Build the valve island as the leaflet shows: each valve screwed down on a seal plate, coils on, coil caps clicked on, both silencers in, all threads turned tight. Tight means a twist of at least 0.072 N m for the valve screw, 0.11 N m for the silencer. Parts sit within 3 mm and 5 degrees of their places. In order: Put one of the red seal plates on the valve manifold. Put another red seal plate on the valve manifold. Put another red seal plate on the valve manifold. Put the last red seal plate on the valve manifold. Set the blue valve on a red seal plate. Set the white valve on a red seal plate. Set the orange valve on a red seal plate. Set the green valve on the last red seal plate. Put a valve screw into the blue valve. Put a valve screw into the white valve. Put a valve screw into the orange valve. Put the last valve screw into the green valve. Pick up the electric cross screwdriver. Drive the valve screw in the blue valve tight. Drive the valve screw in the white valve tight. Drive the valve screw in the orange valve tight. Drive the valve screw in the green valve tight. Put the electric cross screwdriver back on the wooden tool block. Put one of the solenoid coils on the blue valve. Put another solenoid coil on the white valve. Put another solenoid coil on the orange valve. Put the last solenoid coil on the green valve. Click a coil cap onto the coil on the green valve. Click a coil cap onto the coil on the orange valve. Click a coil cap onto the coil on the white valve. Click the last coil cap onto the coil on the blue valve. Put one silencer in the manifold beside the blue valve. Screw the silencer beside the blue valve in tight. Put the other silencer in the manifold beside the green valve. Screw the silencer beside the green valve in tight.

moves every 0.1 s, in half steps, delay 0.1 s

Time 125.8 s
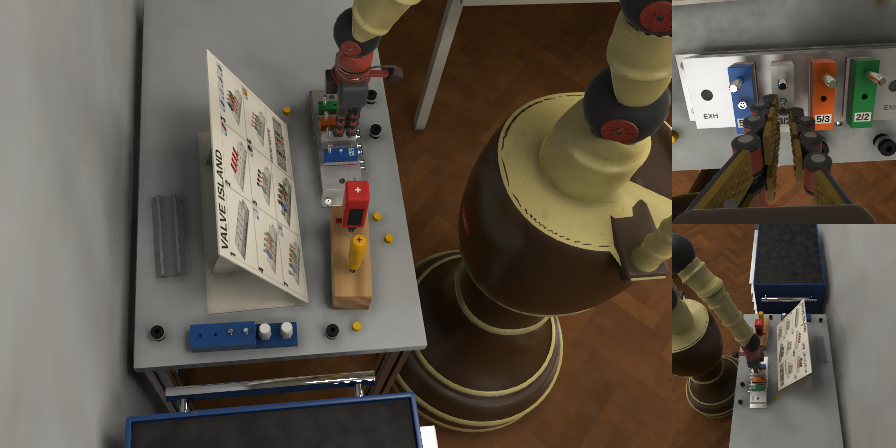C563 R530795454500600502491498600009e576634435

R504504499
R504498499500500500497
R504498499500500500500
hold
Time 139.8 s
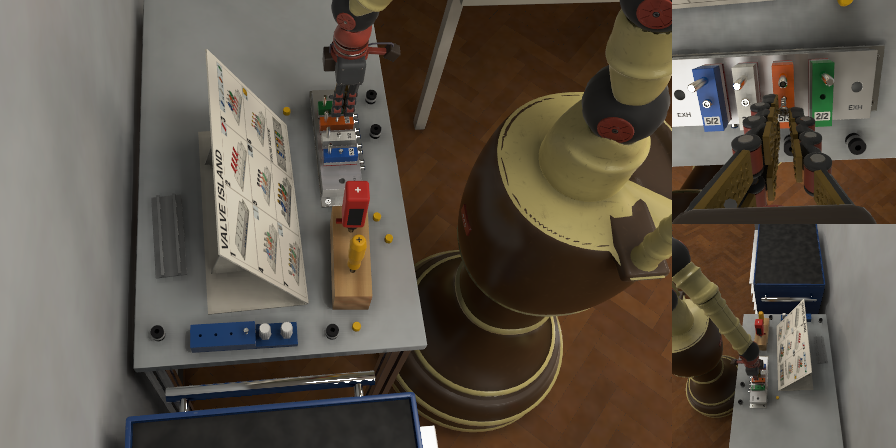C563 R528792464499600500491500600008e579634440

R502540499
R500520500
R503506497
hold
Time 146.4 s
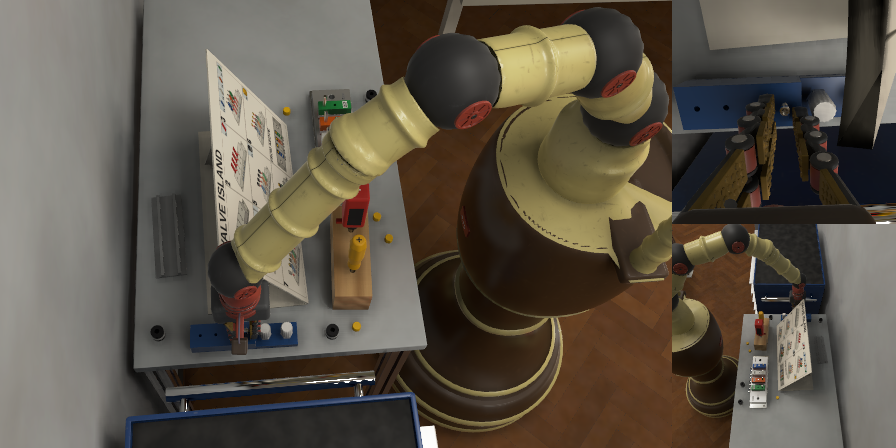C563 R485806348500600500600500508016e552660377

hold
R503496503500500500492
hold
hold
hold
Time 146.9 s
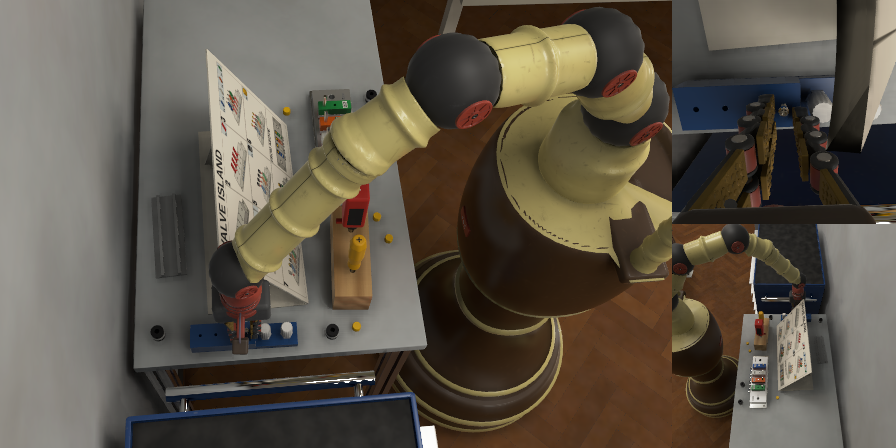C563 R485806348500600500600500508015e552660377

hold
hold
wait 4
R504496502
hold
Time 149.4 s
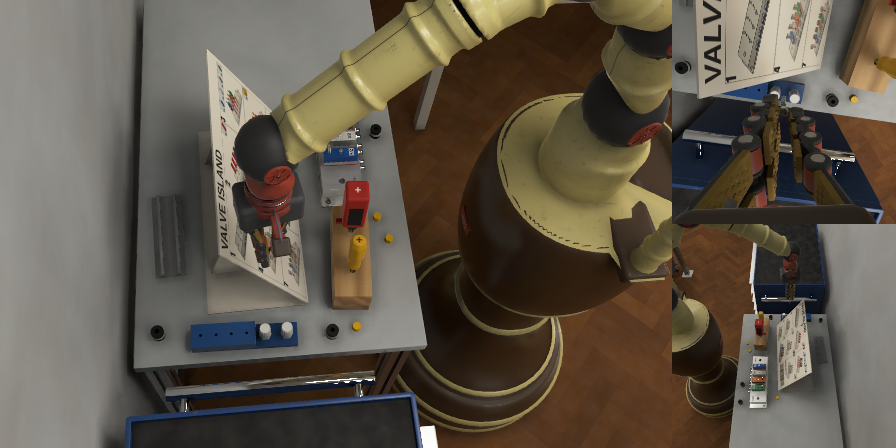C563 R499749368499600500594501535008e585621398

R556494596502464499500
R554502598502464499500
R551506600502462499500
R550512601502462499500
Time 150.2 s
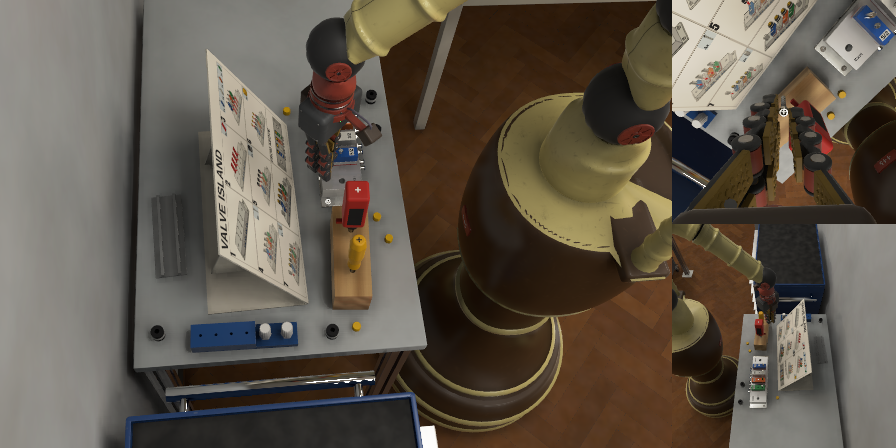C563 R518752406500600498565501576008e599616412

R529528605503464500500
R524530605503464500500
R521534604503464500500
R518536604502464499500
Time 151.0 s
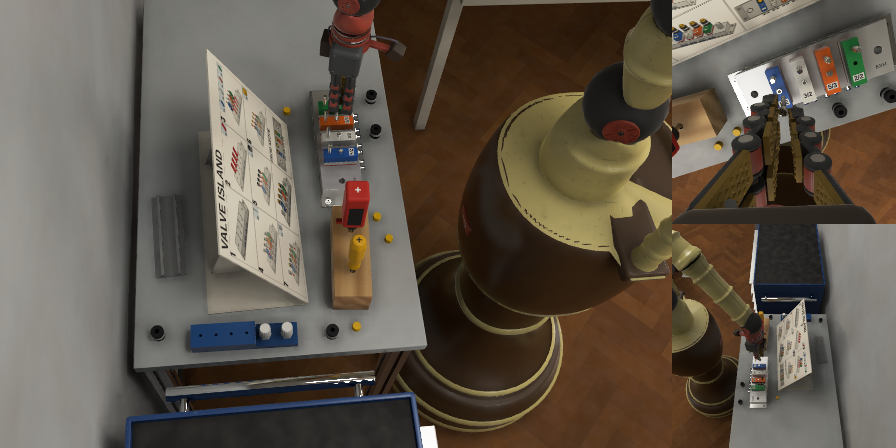C563 R527768452500600498515502599008e592622430

R507554593504470502500
R506562580503474500500
R505564566503478500500
R503554539
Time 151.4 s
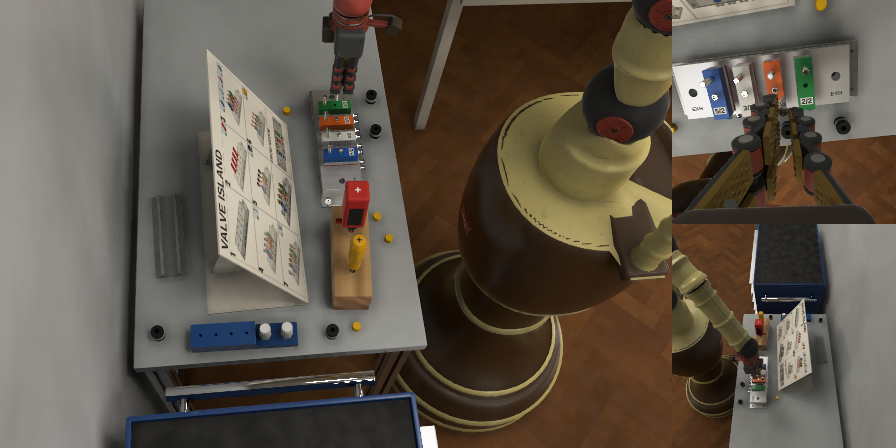C563 R528778469500600498496502600008e586627439

R501538514504494502500
R501518502
hold
R503498500
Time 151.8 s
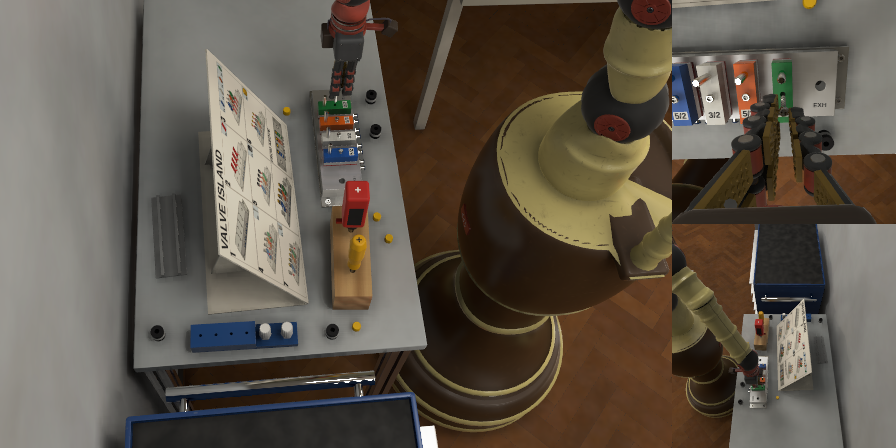C563 R528787474500600499490501599008e581633444

hold
hold
hold
R502496496
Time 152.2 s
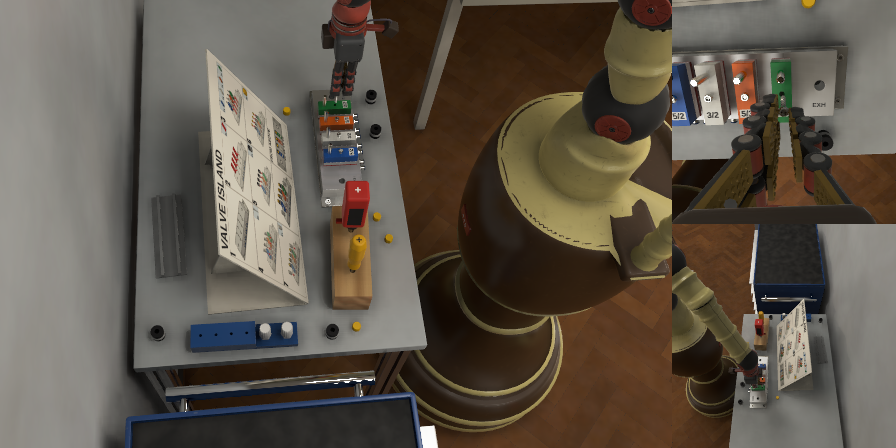C563 R528788475500600500490500599008e581633444

R501496494
hold
hold
hold
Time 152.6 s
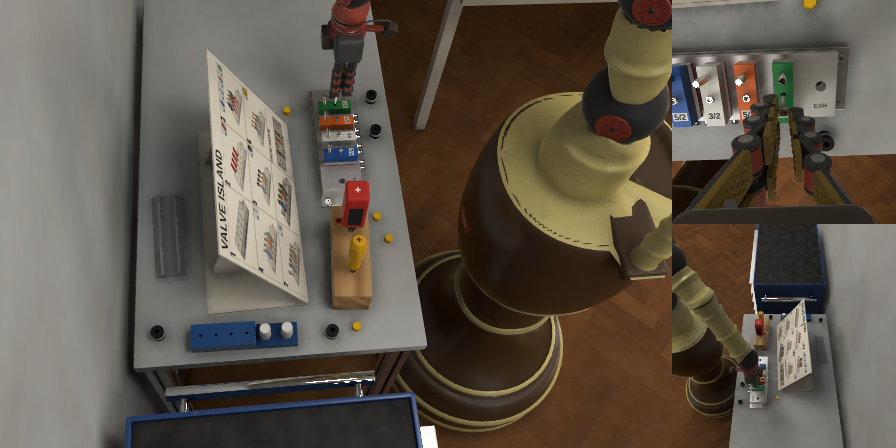C563 R528788474500600500490500599008e581633444

R503502497
R503508497
R502512499
R502510499
R502506499
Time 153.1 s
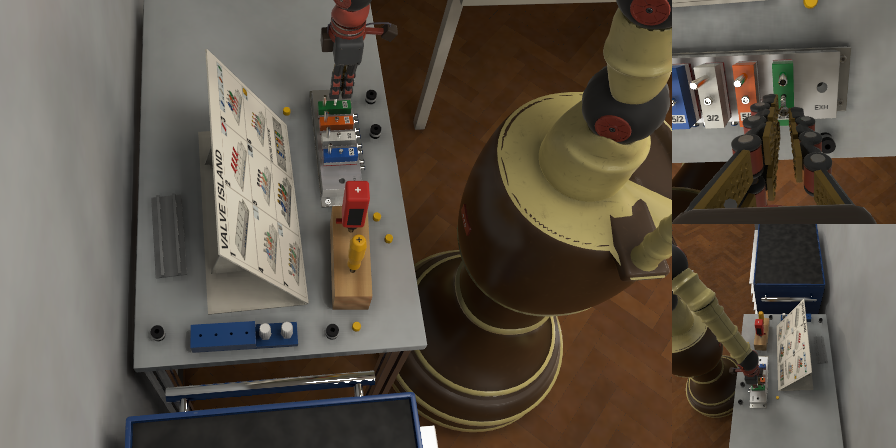C563 R528790474500600500490500599008e580634444

hold
R503496497
hold
hold
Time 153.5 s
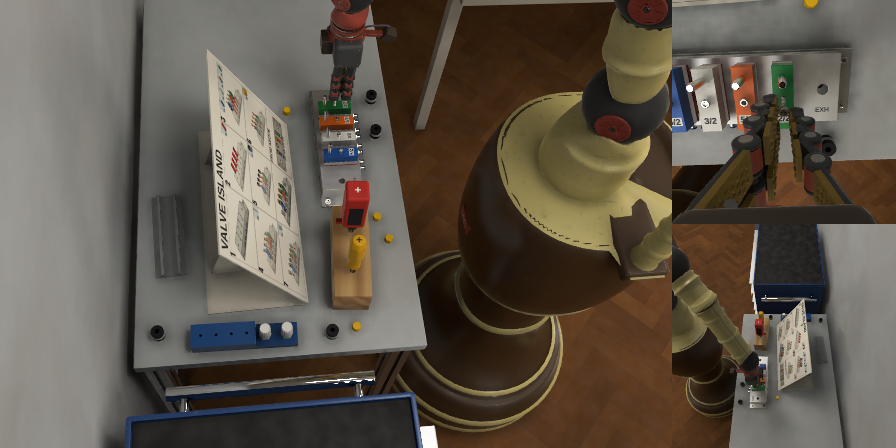C563 R527791474500600500490500599008e579635445

hold
R502520499
R502542499
R503540497
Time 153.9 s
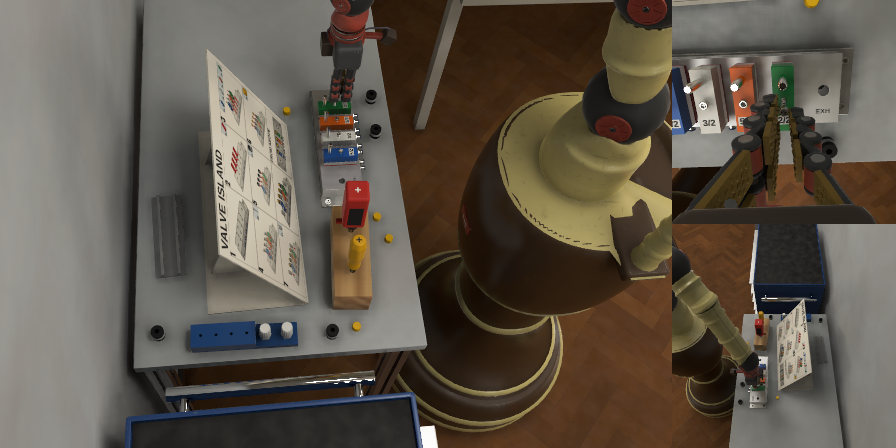C563 R528794474500600500490500599008e578636445

R502520499
R503504497
hold
hold
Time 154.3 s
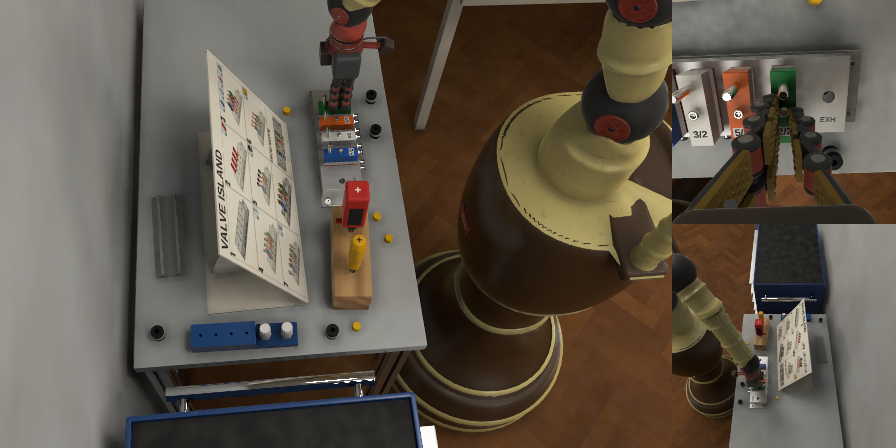C563 R527799474500600500490500599008e575640447

R504496499500500500507
hold
hold
hold
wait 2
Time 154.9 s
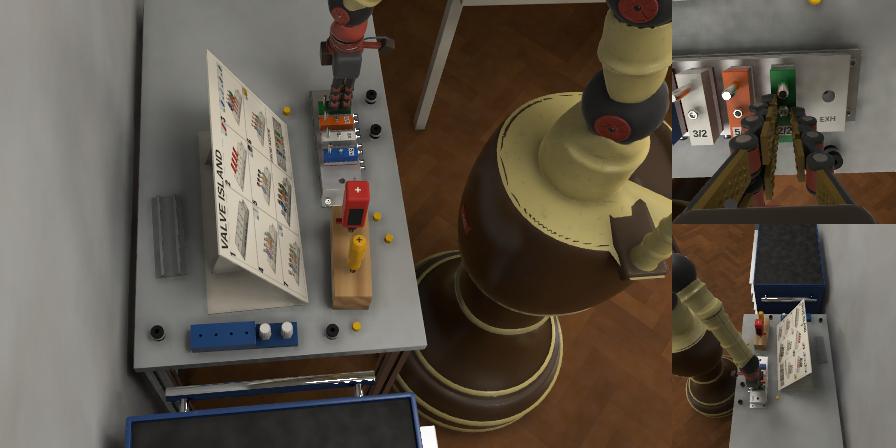C563 R528799474500600500490500599014e575640447

hold
hold
R502476499
R502450499
R502416496
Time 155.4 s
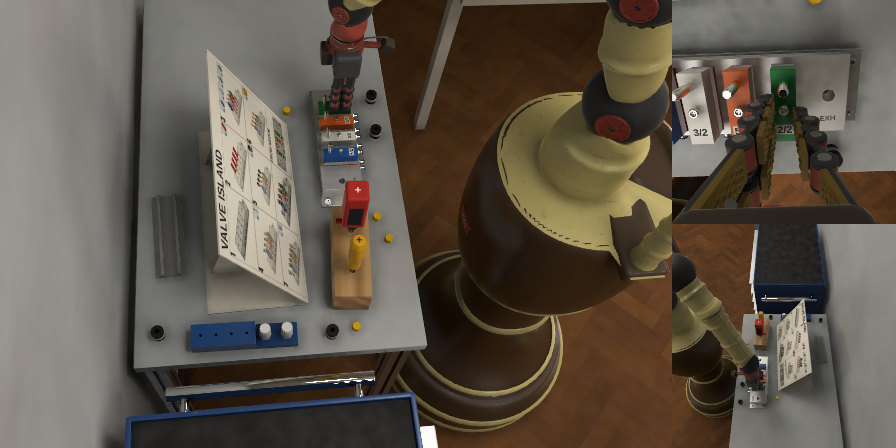C563 R528796474500600500490500599016e578637446

R504392489500496500540
R502380475500486500540
R503382459499478498540
R505392439499466498540
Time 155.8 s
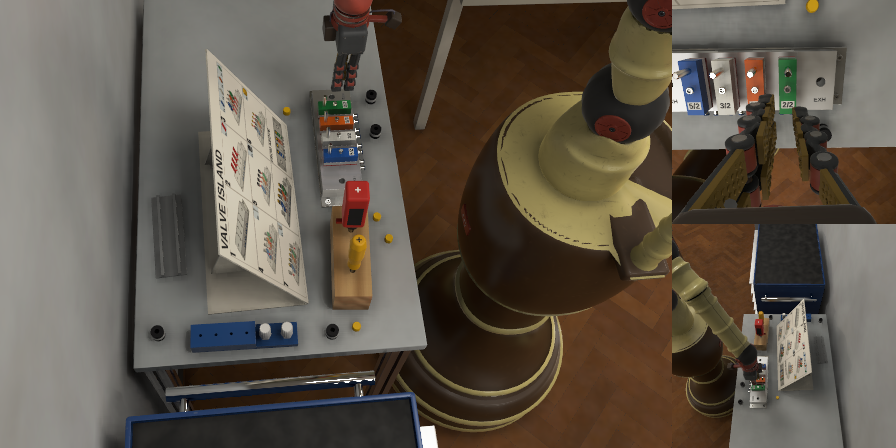C563 R528774471499600500483499599016e591624436

R506400422499456498540
R508414406499448498540
R509426394499442498540
R510442386499436498534
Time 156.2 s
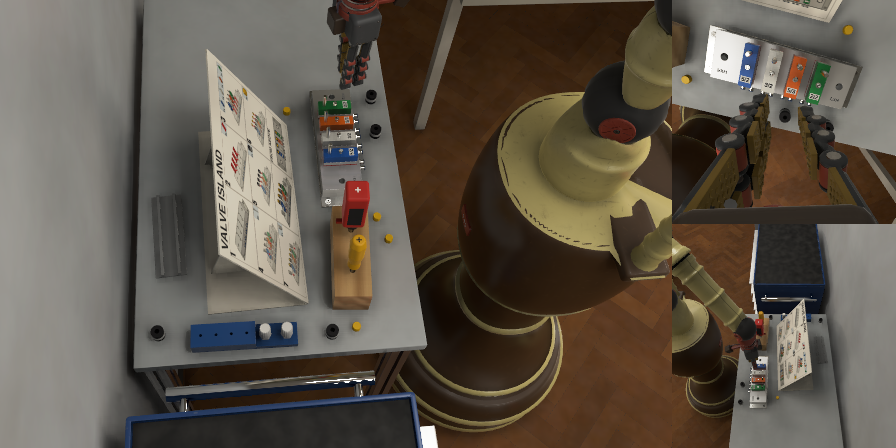C563 R529754454499600501452499588034e605615424

R509454381499432498500
R509466379499430498500
R511476377497430497500
R511490375496428498500
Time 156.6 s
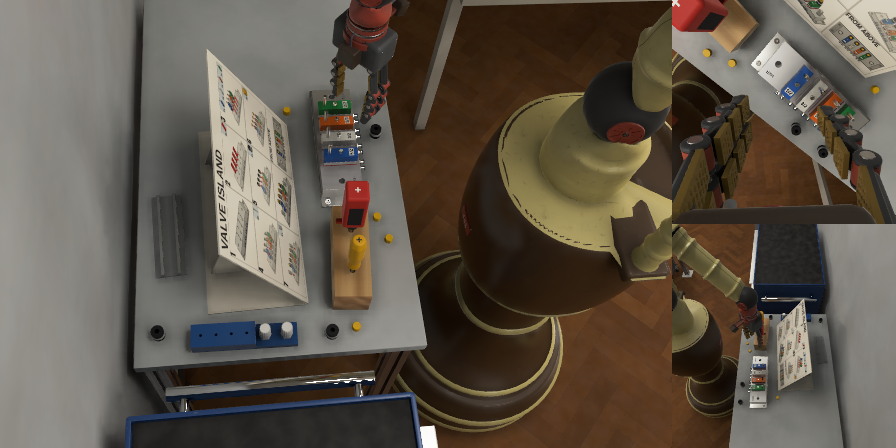C563 R531745429500600502416499554064e614611416

R509504376496428498500
R509522389497436500500
R508536408497448500500
R507540445497468500500
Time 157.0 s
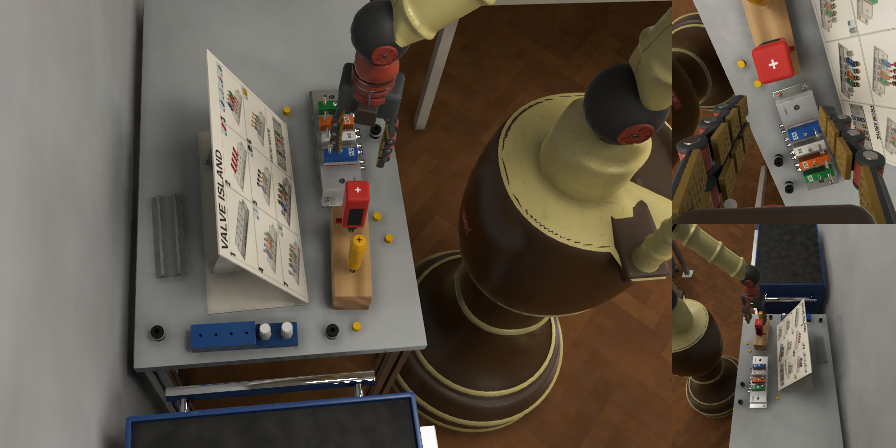C563 R533748404500600502400500509064e612612411

R503536479496486501500
R503520497
hold
hold
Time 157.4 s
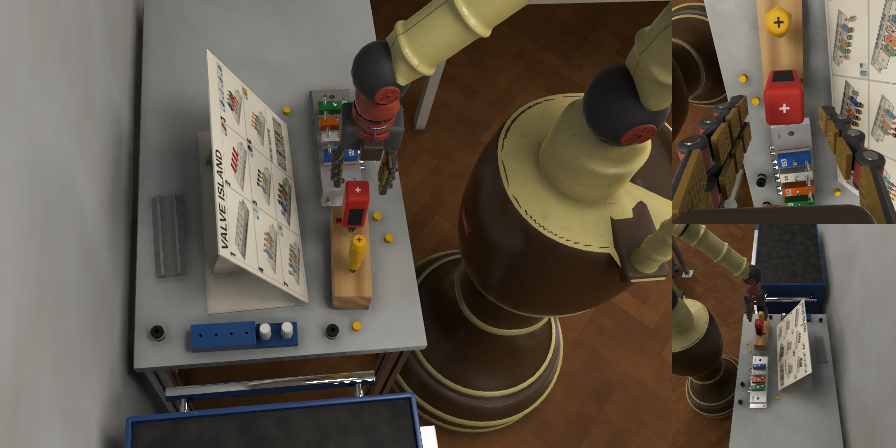C563 R533754399500600501400500499064e609613410

R503498500
hold
hold
R501498504
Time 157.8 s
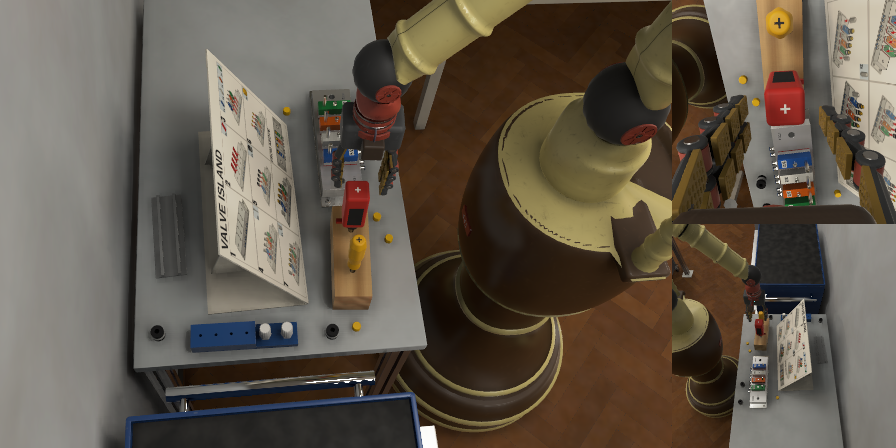C563 R533754399500600500400500499064e609613410

R502498506
hold
hold
hold
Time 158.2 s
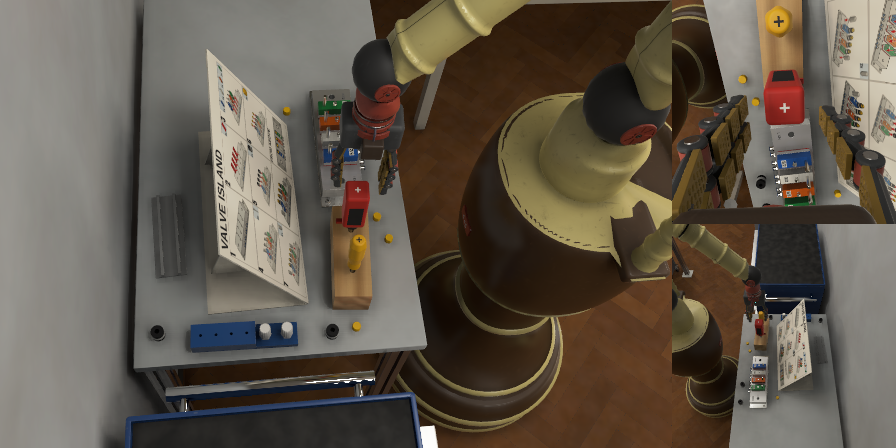C563 R533754399500600500400500499064e609613410

R501528502500498500500
R501558502
R500578503
R500578503500500500500
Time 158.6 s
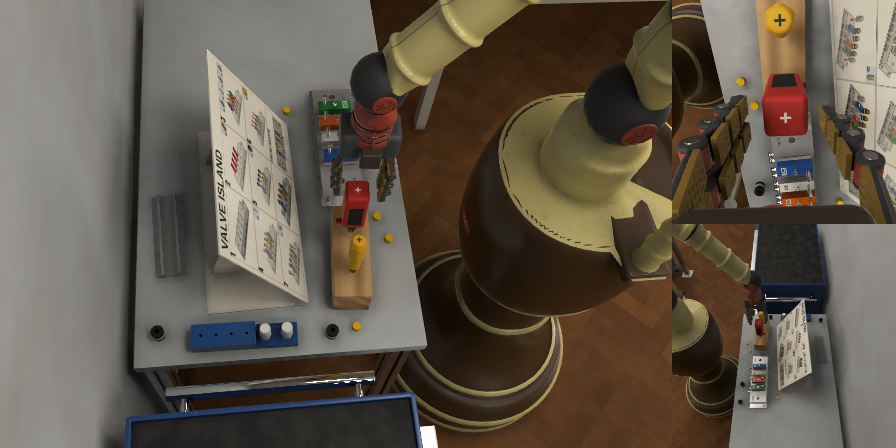C563 R533763399500600500400500498064e604615409

R503580503
R504574502
R504554502
R503530503
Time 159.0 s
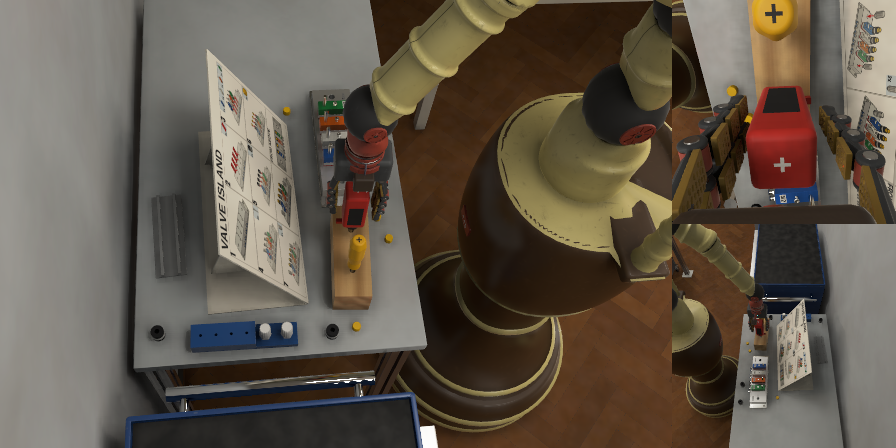C563 R533781399501600500400501498064e590624407

R503510503
hold
hold
R501498502500500500474
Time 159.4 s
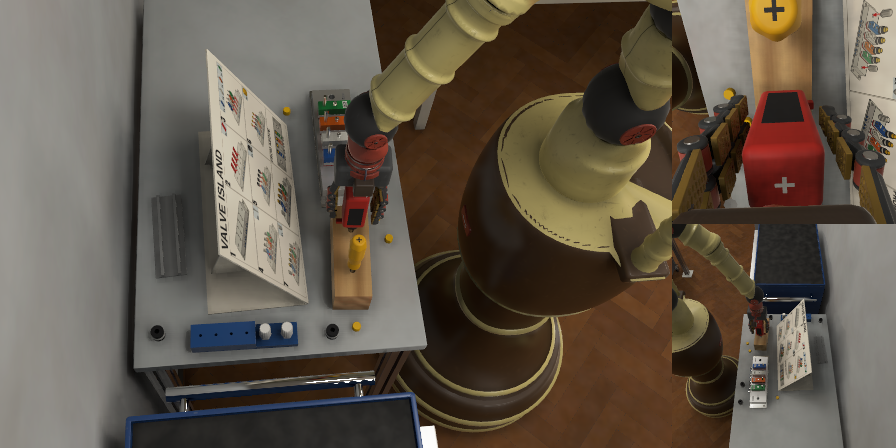C563 R533782399500600500400500498064e589625407

hold
hold
hold
hold
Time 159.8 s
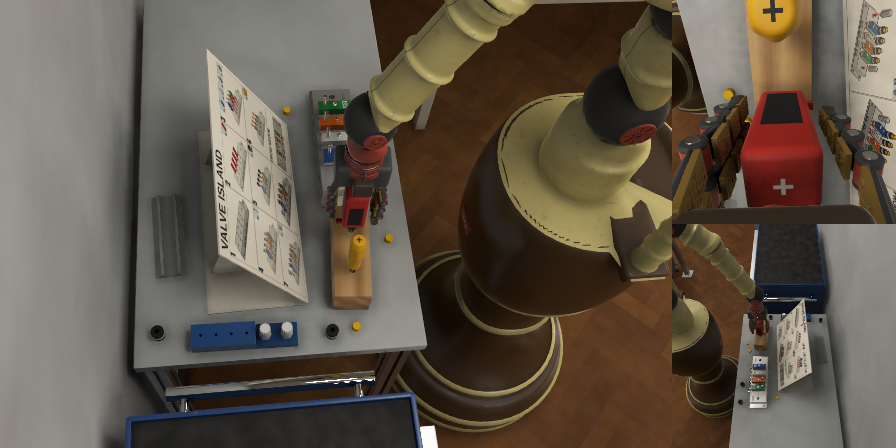C563 R533783399500600500400500498058e588625407

hold
hold
R501496502
hold
R501496502500500500495
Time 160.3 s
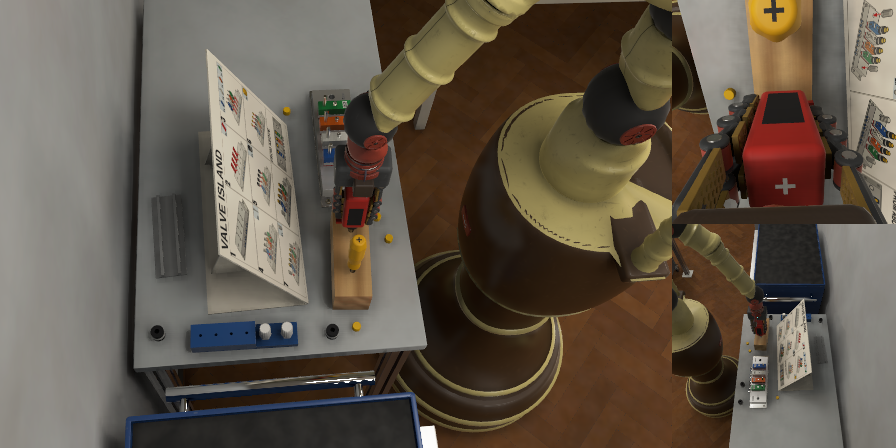C563 R533782399501600500400501498042e588625407

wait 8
R503494503
hold
hold
hold
R501470502498500501490
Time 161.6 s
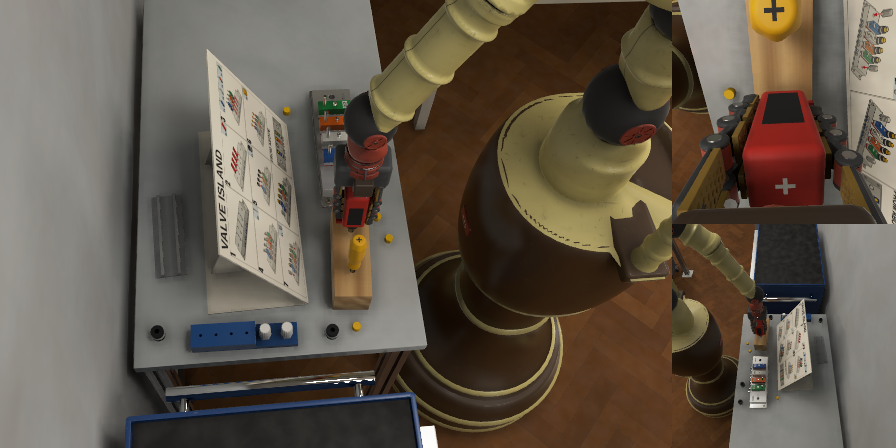C563 R533782399501600500400501498042e589625407

R501440502
R501410502
R504390502
R501380502
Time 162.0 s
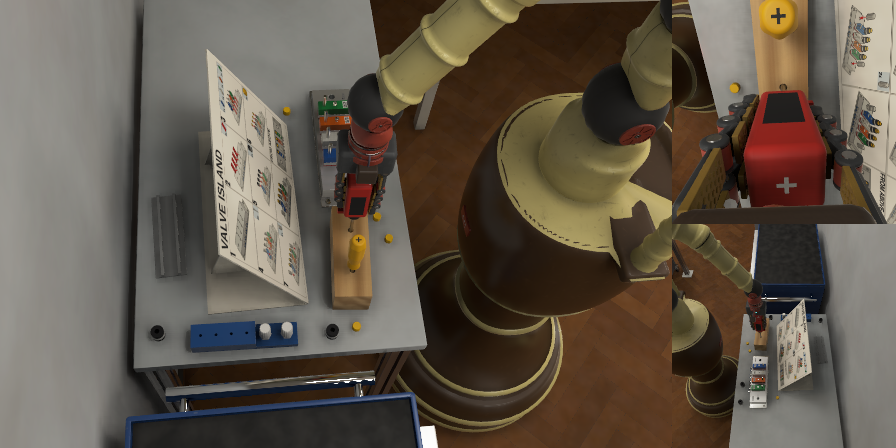C563 R533766399499600500400499498042e601617409

R500386510
R497416544
R492446582
R491476606
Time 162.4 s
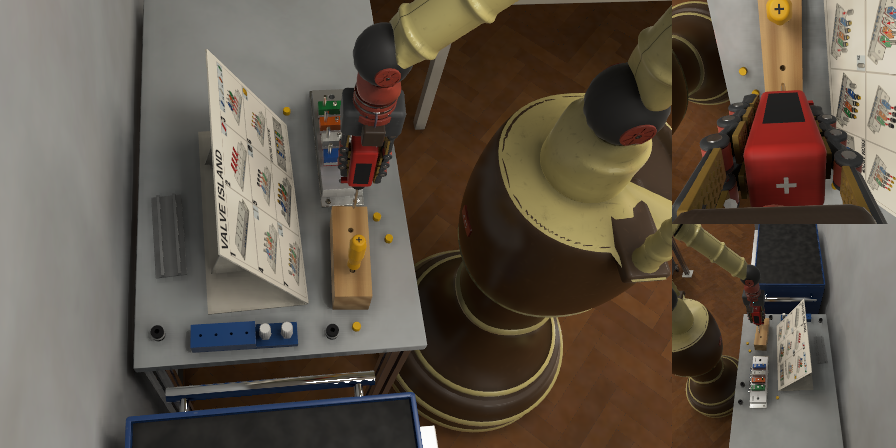C563 R532748407500600499400500498041e612612412

R492492616
R494506616
R493514612
R494528603
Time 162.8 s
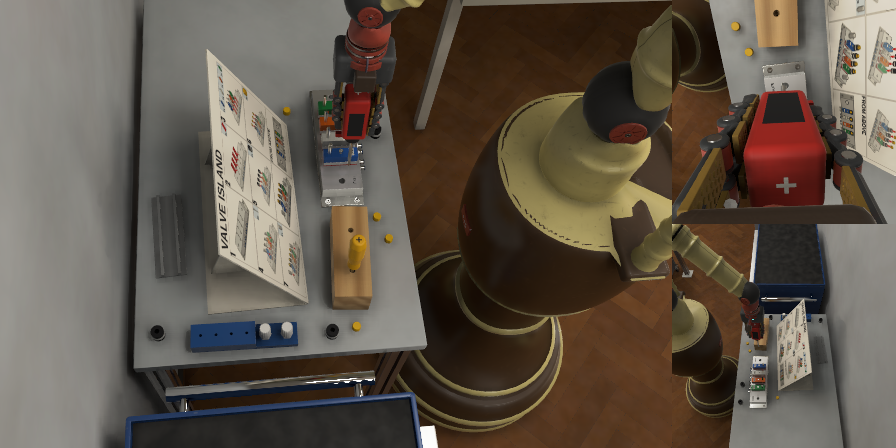C563 R530749428500600498400500498041e611612416

R494536590
R497538557
R502532524
R504518505
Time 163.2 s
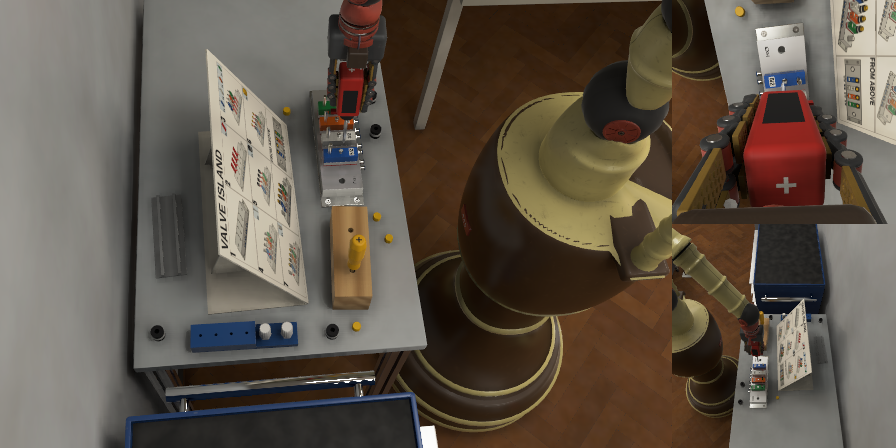C563 R529758444501600499400501498041e601616423

hold
hold
hold
R500496500
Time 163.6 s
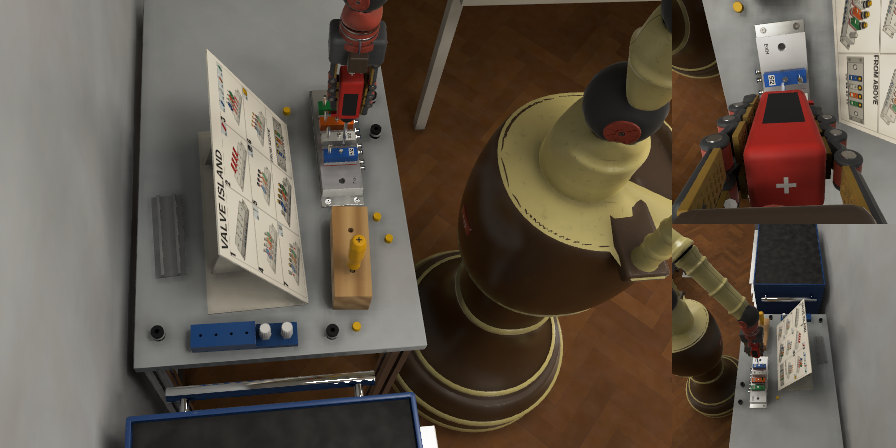C563 R529759444500600500400500498041e601616423

hold
R500496497
R500496497
hold
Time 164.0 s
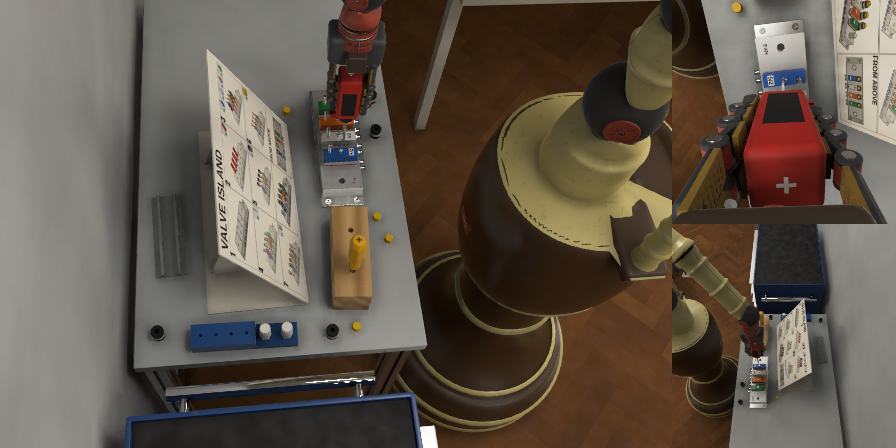C563 R529759444500600500400500498041e601617423

hold
hold
R504512499501500502500
R504526499
R504526499501500502500
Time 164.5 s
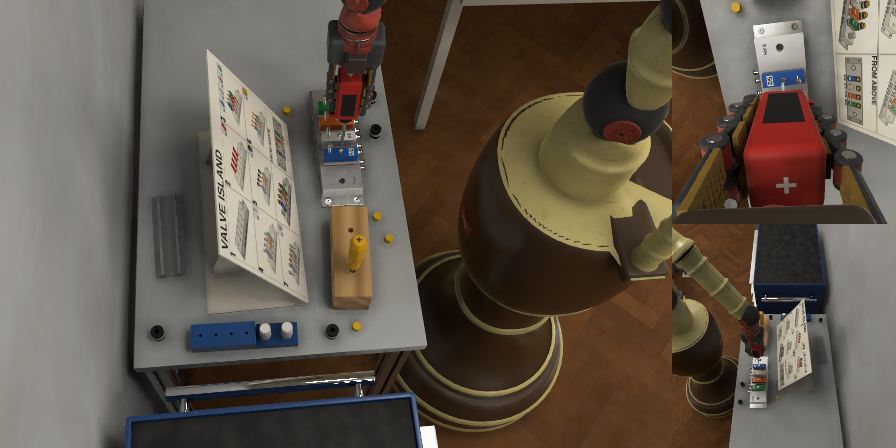C563 R529762444500600500400500498041e599618424

R501514502
R503506500
R503504500
hold
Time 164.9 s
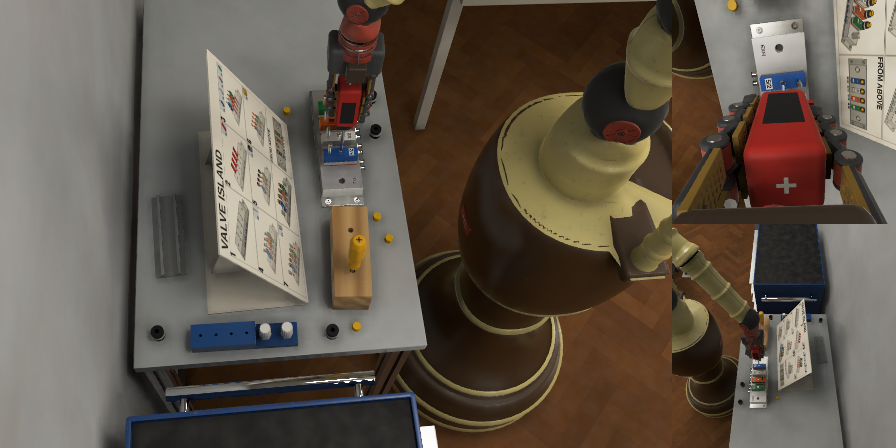C563 R529765444499600500400499498041e598618424

R503502500
hold
hold
R503504500
